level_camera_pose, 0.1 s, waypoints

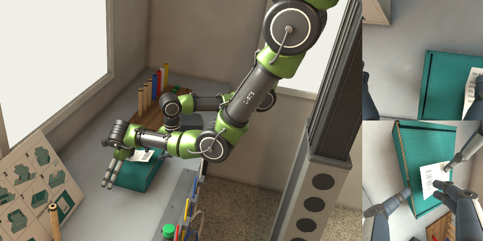R -36 806 1106, -47 87 16, -83 -50 25, 42, tips 0 -32 145, 12 27 146, -12 27 146. L -167 848 1016, -18 98 0, 25 5 97, 126, tips 0 103 127, 12 -102 128, -12 -101 130. Base. Camera 920, 4 51 86, 100 -9 0
R491702526453587516417450525042t500500500i500500500m500500500 L458712504482598500525505597126t500500500i500500500m500500500 B500500500

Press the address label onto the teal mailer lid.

R492701526453587517417450524040t500503500i500501500 L458713503481598496526509596126t500499500m500498499
